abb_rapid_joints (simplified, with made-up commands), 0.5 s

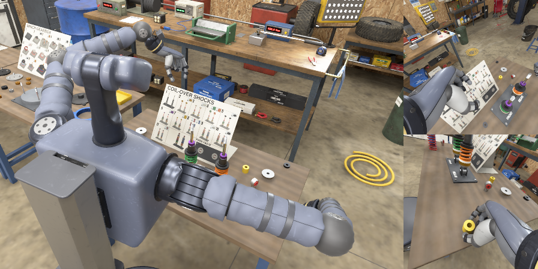R joints 40 84 -74 81 142 -57 -72, 373 -453 783, -27 26 -93, 70 71 0, 21, tips 15 22 124, 16 72 125, 7 43 74, -10 40 66, -21 39 60. L joints 110 39 -88 85 112 -64 25, 581 81 1182, -20 -35 -92, -86 50 -1, 28, tips 15 -17 124, 15 -77 125, 6 -43 74, -10 -40 66, -21 -39 59. Torso joints 671. Base. Camera -372 -400 1687, 75 29 -60, 39 -92 5
T_ROB_R: MoveAbsJ [39.9,84.0,-74.4,80.9,142.2,-56.5,-72.3], v10, fine, tool0;
T_ROB_R: g_MoveTo 21.1;
T_ROB_R: Set_thumb [15.4,21.8,124.0];
T_ROB_R: Set_index [15.6,72.4,125.2];
T_ROB_R: Set_middle [6.6,43.3,74.3];
T_ROB_R: Set_ring [-9.9,40.0,65.6];
T_ROB_R: Set_little [-21.4,38.7,59.6];
T_ROB_L: MoveAbsJ [109.8,39.4,-87.5,84.7,112.1,-63.7,24.7], v10, fine, tool0;
T_ROB_L: g_MoveTo 28.4;
T_ROB_L: Set_thumb [15.0,-16.5,123.9];
T_ROB_L: Set_index [15.0,-76.7,125.1];
T_ROB_L: Set_middle [6.4,-43.2,73.9];
T_ROB_L: Set_ring [-9.8,-39.9,65.8];
T_ROB_L: Set_little [-21.1,-38.9,59.3];
Set_torso [671.2];
Set_base [0.0,0.0,0.0];

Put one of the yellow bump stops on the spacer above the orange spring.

T_ROB_R: MoveAbsJ [39.9,84.0,-74.4,81.0,142.2,-56.4,-72.3], v10, fine, tool0;
T_ROB_R: g_MoveTo 15.8;
T_ROB_R: Set_thumb [15.4,26.1,123.2];
T_ROB_R: Set_index [15.2,67.9,125.2];
T_ROB_R: Set_middle [6.3,43.2,73.3];
T_ROB_R: Set_ring [-9.9,39.9,65.6];
T_ROB_R: Set_little [-21.2,38.7,59.6];
T_ROB_L: g_MoveTo 28.6;
T_ROB_L: Set_thumb [15.2,-16.3,123.9];
T_ROB_L: Set_index [15.0,-76.8,125.1];
T_ROB_L: Set_middle [6.4,-43.7,73.3];
T_ROB_L: Set_ring [-9.9,-39.8,65.8];
T_ROB_L: Set_little [-20.8,-38.9,59.4];
Set_base [0.1,0.0,0.0];
